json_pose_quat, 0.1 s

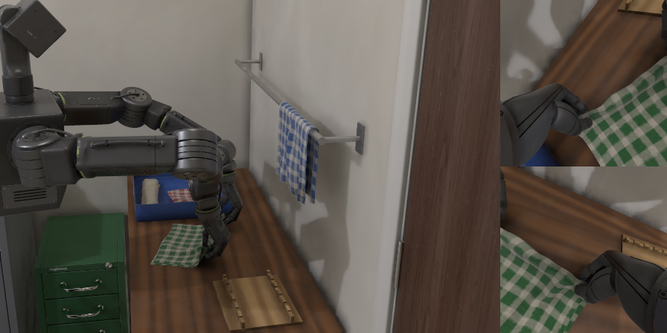R 477 -77 42, -32 38 -87, 75 -46 -48, 0, tips 13 32 103, 18 44 105, 3 45 105, -10 48 102, -23 44 92. L 576 81 42, -46 14 -88, -75 47 47, 0, tips 13 -34 103, 18 -46 105, 3 -47 104, -11 -41 102, -23 -46 92. Base. Camera -13 -1437 781, 39 86 -33, 92 -40 2
{"right": {"position": [0.477, -0.077, 0.042], "rotation": [0.250, -0.853, -0.454, 0.053], "gripper": 0.000, "thumb": [0.013, 0.032, 0.103], "index": [0.018, 0.044, 0.105], "middle": [0.003, 0.045, 0.105], "ring": [-0.010, 0.048, 0.102], "little": [-0.023, 0.044, 0.092]}, "left": {"position": [0.576, 0.081, 0.042], "rotation": [0.169, 0.482, -0.840, -0.182], "gripper": 0.000, "thumb": [0.013, -0.034, 0.103], "index": [0.018, -0.046, 0.105], "middle": [0.003, -0.047, 0.104], "ring": [-0.011, -0.041, 0.102], "little": [-0.023, -0.046, 0.092]}, "base": [0.000, 0.000, 0.000]}

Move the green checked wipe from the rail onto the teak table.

{"right": {"position": [0.493, -0.087, 0.029], "rotation": [0.258, -0.852, -0.452, 0.056], "gripper": 0.001, "thumb": [0.014, 0.041, 0.100], "index": [0.017, 0.037, 0.103], "middle": [0.003, 0.042, 0.104], "ring": [-0.011, 0.048, 0.101], "little": [-0.023, 0.045, 0.092]}, "left": {"position": [0.591, 0.072, 0.030], "rotation": [0.172, 0.482, -0.838, -0.192], "thumb": [0.014, -0.042, 0.100], "index": [0.017, -0.041, 0.103], "middle": [0.003, -0.045, 0.104], "ring": [-0.010, -0.041, 0.102], "little": [-0.023, -0.045, 0.091]}}
